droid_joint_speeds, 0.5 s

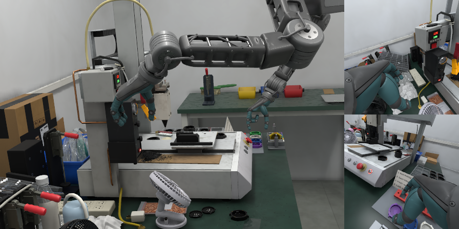R joints 27 54 -92 89 -1 2 70, 300 -183 97, -19 30 -93, 80 60 3, 40, tips 15 9 125, 14 85 126, 6 43 74, -10 40 66. L joints -40 30 63 94 78 -66 -17, 230 690 367, 16 -29 -94, -88 -48 0, 60, tips 15 -9 125, 21 -84 125, 5 -84 125, -13 -85 122. Torso joints 621. Base. Camera -503 1477 629, 60 -77 -24, -80 -60 -7

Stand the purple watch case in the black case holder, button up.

[-0.37, -0.28, 0.41, -0.43, 0.08, 0.13, -0.04, 0.58, 0.000, 0.000, 0.000, 0.000, 0.000, 0.000, 0.000, 0.000, 0.000, 0.000, 0.000, 0.000, 0.00, 0.00, 0.00, 0.00, 0.00, 0.00, 0.00, 0.38, 0.000, 0.000, 0.000, 0.000, 0.000, 0.000, 0.000, 0.000, 0.000, 0.000, 0.000, 0.000, 0.000, 0.000, 0.000, 0.000]
